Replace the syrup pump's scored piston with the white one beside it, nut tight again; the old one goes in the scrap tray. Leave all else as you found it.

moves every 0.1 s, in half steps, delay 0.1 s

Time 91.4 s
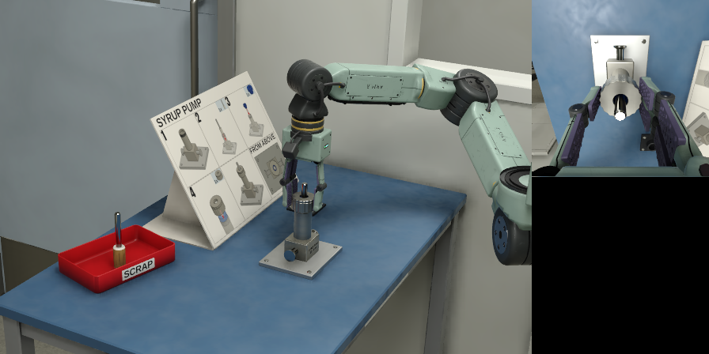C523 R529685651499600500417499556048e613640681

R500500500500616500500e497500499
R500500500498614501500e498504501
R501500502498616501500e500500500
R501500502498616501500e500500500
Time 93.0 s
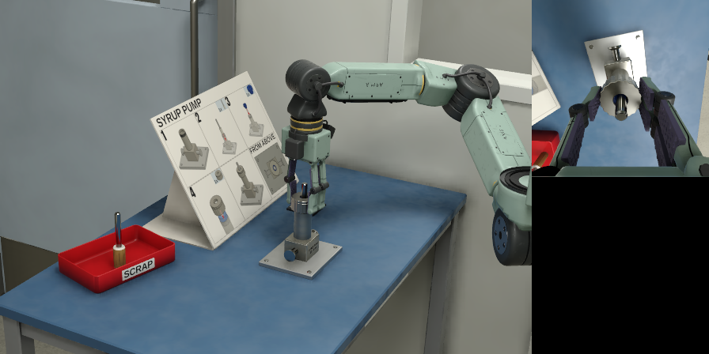C523 R529685651501600499572499430049e614636679

hold
R500500500500492500500
R500500500500454500500
R500500500500412500500e487540519
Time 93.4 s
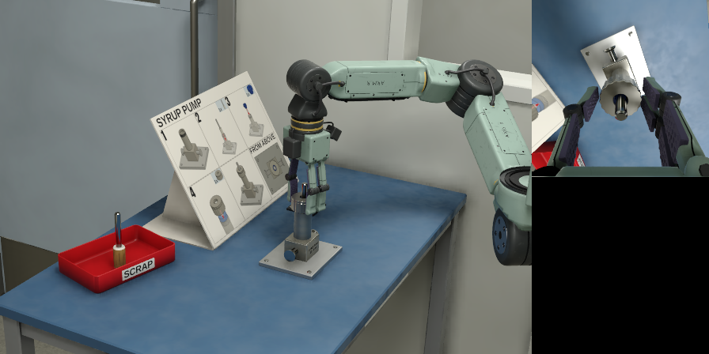C523 R529685651500600500564500423057e614635679

R500500500500388500500
R500500500500386500500
R500502500500386500500
R500502500500384500500
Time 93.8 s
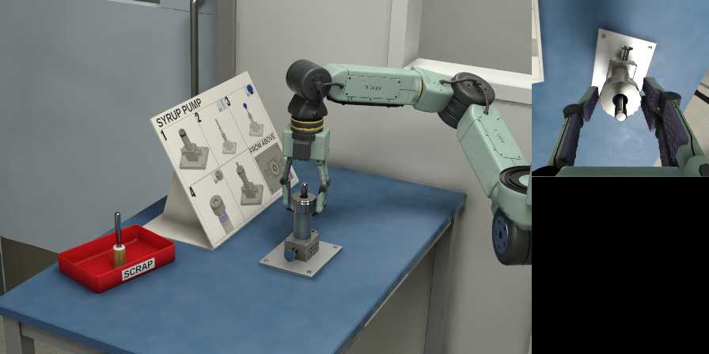C523 R529685651500600500599500483057e612643682

R500500500501386502500e494518505
R500500500500386500500
R500500500502386499500e499496498
R500500500500384500500e500500500
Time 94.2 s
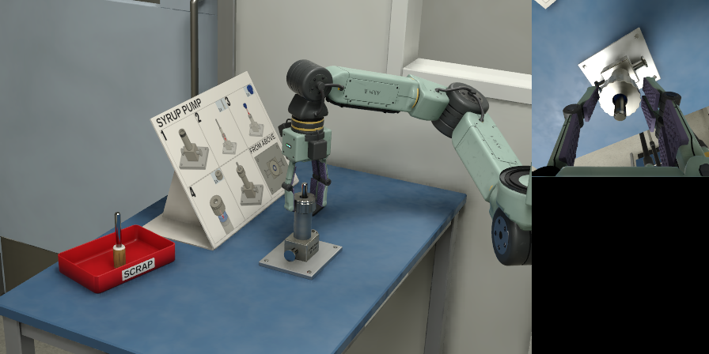C523 R529685651500600500578500562057e610649684

R500498500500384500500e505490497
R500500500500384500500
R500500500500386500500e500500500
R500502500500384500500e501502502
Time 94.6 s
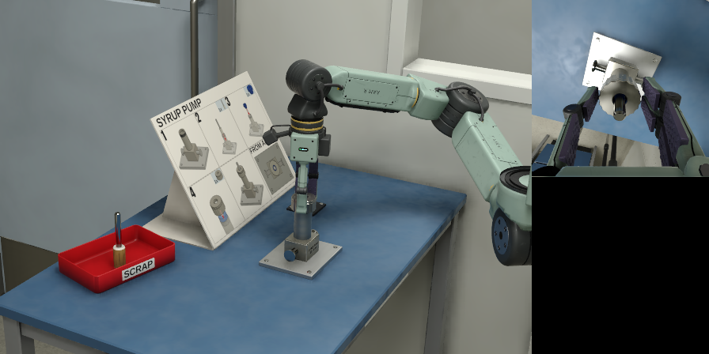C523 R529685651500600500507500600057e610648684

R500500500500384500500e504494498
R500500500500384500500e500502500
R500500500500386500500e502498499
R500500500500384500500e500500500
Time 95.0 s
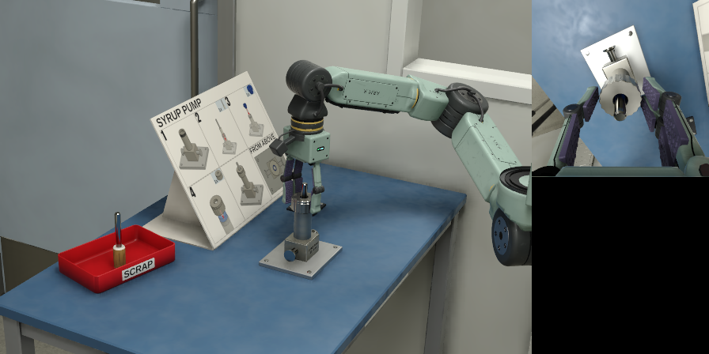C523 R529685651500600500430500572057e610648684

R500500500500382500500e502496499
R500500500500384500500e500500500
R500500500500386500500e502496499
R500500500500386500500e500500500
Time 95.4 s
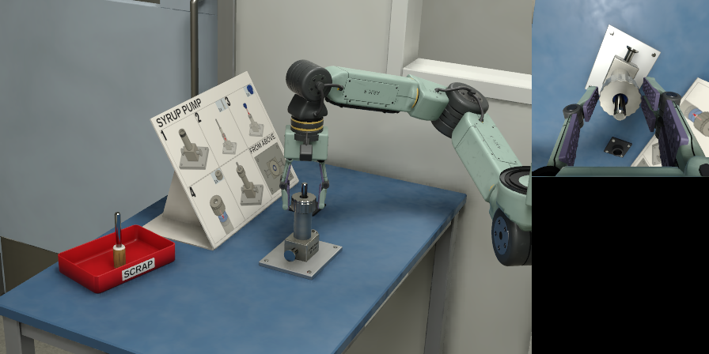C523 R529685651500600500400500495057e610648684

R500500500500386500500e500498500
R500500500500386500500e498502501
R500500500500384500500e496506502
R500500500500386500500e500502500
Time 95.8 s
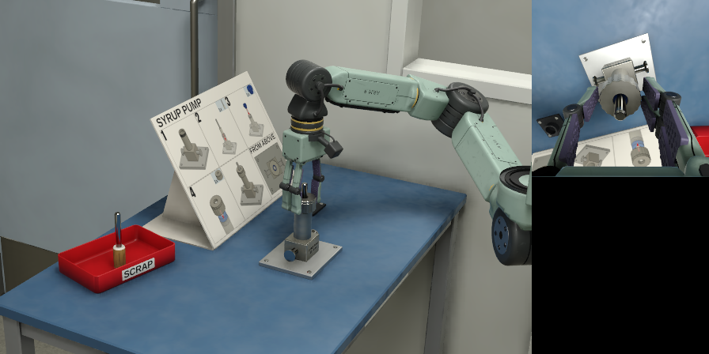C523 R529685651500600500437500423057e610648684

R500500500500384500500
R500500500500392500500
R500500500500432500500e491518504
R500500500502474499500
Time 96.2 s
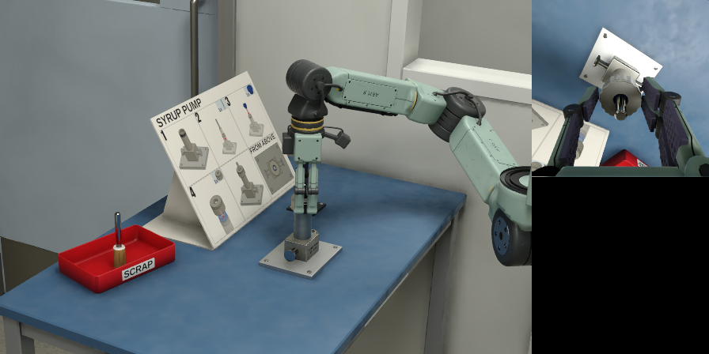C523 R529685651500600499513499401057e608652685

hold
R500500500500500500478
hold
R500500500
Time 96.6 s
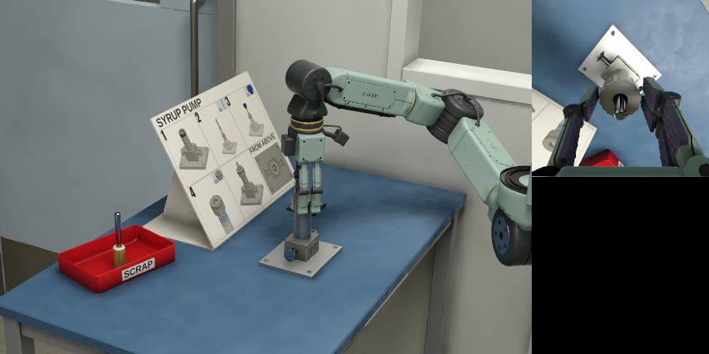C523 R529685651500600500524500403057e608652685

hold
hold
hold
hold
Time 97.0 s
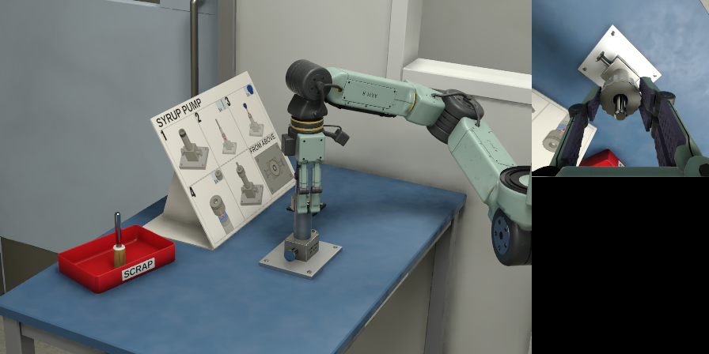C523 R529685651500600500524500403049e608652685

hold
hold
hold
R500502500500546500500
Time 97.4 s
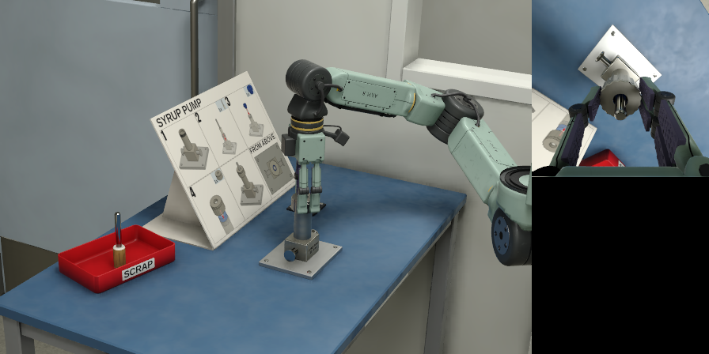C523 R529685651500600500524500403049e608652685

R500502500500594500500
R500502500500614500500
R498502501500614500500e518456487
R498502501500614500500
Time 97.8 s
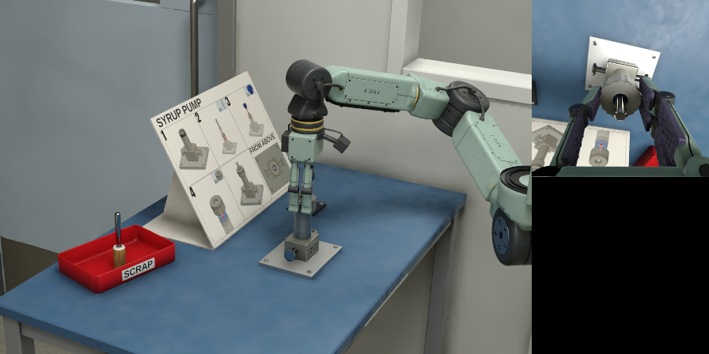C523 R529685651500600500471500404048e610647684

R500502500500614500500
R500502500500614500500e506486495
R500502500500614500500e502496499
R500502500500616500500e500500500
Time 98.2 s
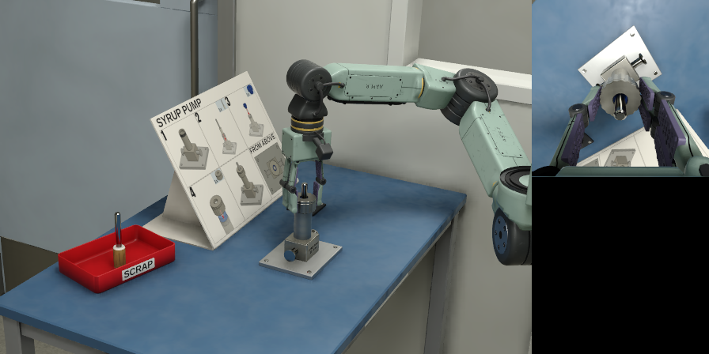C523 R529685651500600499406500466048e613640681

R500502500500614500500e499506503
R500502500500616500500e498504501
R500502500500614500500e500500500
R500502500500618500500e502498499
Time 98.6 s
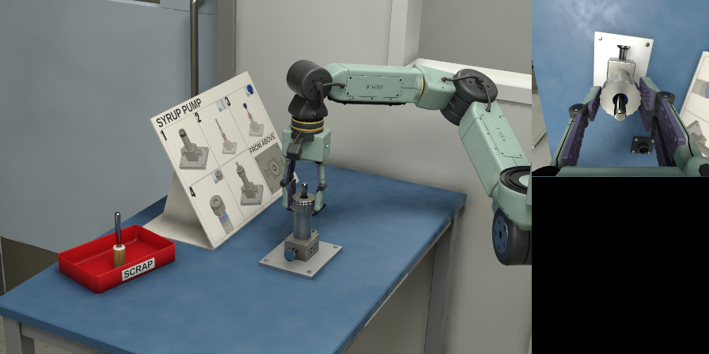C523 R529685651500600500412500547048e613640681

R500502500500616500500e499506503
R500502500500614500500e500498500
R500502500500612500500e498502501
R500502500500614500500e500502500
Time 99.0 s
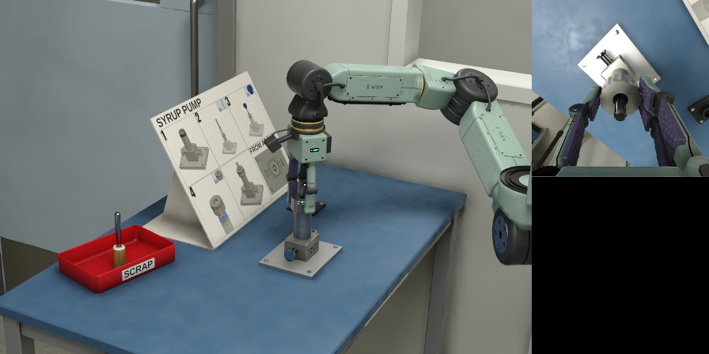C523 R529685651500600500476500597048e613640681

R500502500500616500500e498504501
R500502500500616500500e502498499
R500502500500614500500e500500500
R500502500500616500500e502496499
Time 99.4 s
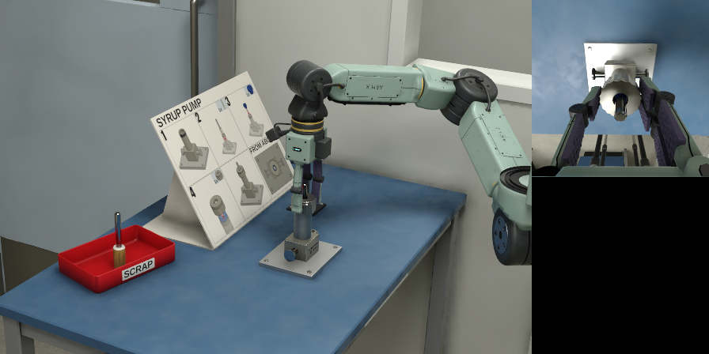C523 R529685651500600500556500583048e613640681

R500502500500614500500e500500500
R500502500500616500500e499506503
R500502500500616500500e501502502
R500502500500618500500e501502502
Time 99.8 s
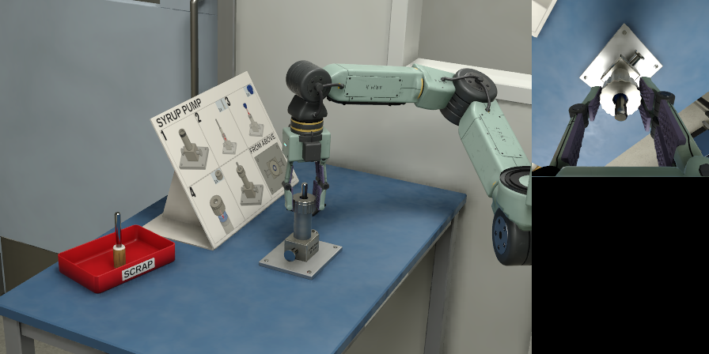C523 R529685651500600500599500515048e613640681

R500502500500616500500e504496498
R500502500500614500500
R500502500500606500510
R501502502500570500509
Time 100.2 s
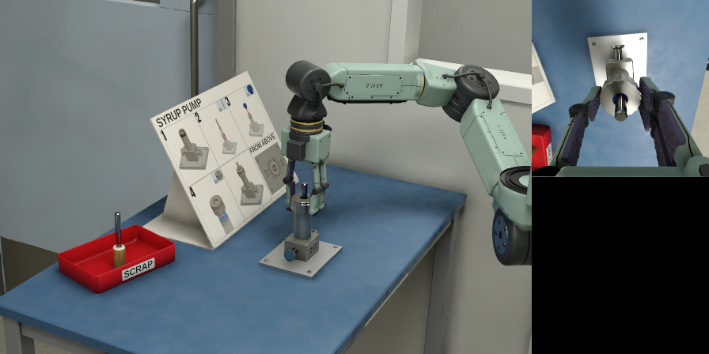C523 R529685651500600500578500437048e613637680

R500498500501528502500e504494498
R500498500
R500500500500492500500
R500500500500456500500
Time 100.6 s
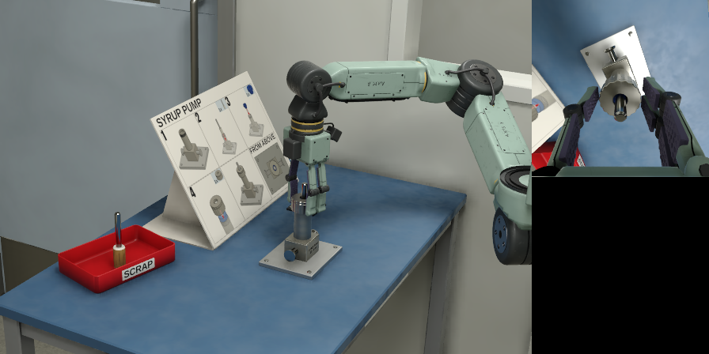C523 R529685651500600500563500422057e615634679

R500500500500418500500
R500500500500396500500
R498500501500394500500
R500500500500392500500
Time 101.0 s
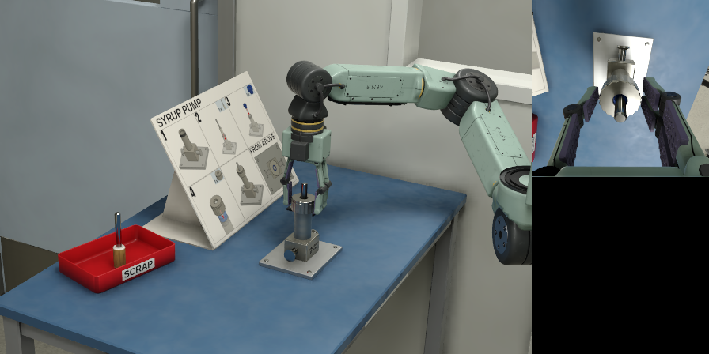C523 R529685651500600500595500470057e613640681

R500500500500392500500e482544513
R500500500502394499500
R500500500502394499500e495510503
R500502500500392500500
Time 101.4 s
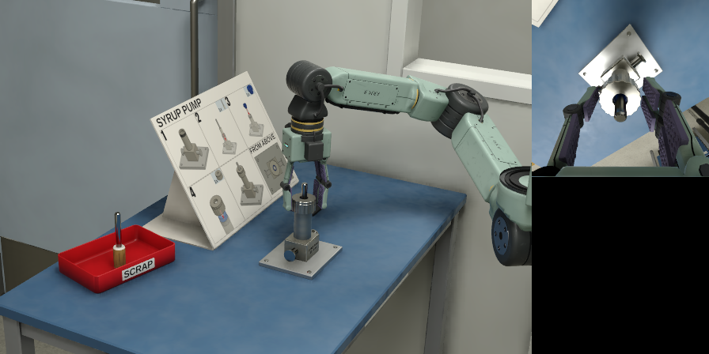C523 R529685651500600500589500546057e610648684

R500500500500394500500e504492498
R500502500500394500500
R500498500500394500500e502496499
R500500500500394500500e500500500
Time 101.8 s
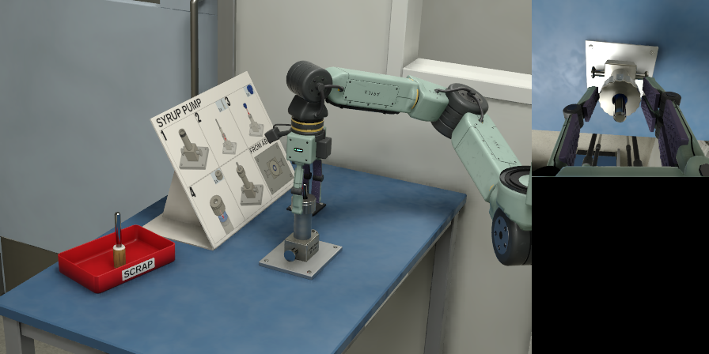C523 R529685651500600500531500595057e610648684

R500500500500394500500e498502501
R500500500500394500500e500500500
R500500500500402500500
R500500500500438500500
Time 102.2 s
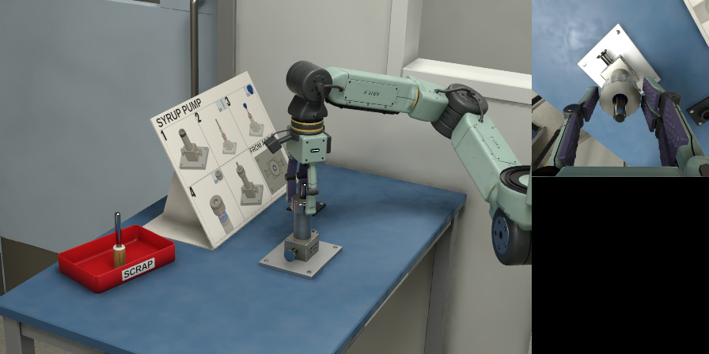C523 R529685651500600500457500590057e610648684

hold
hold
R500500500500500500478
hold
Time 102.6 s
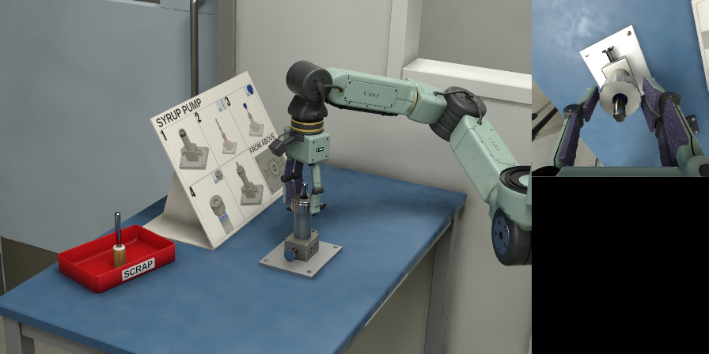C523 R529685651500600500440500580057e609650685

hold
R500500500
hold
hold
